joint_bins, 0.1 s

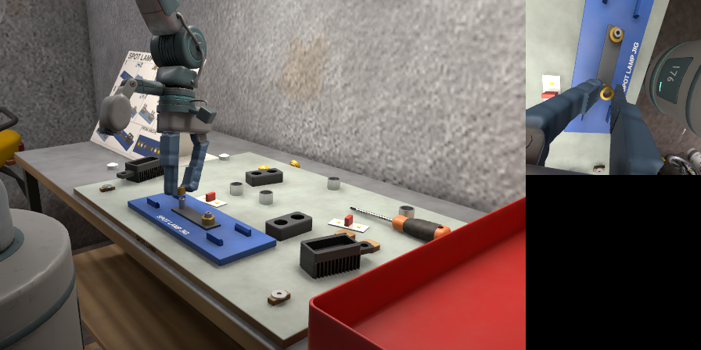R joints -12 23 127 -11 45 -65, 390 41 72, -22 -17 -96, -97 10 20, 19. Torso joints 133. Base. Camera -63 -675 362, 65 70 -30, 73 -68 0

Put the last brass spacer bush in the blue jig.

128 128 129 126 125 130 39 128 128 128 128
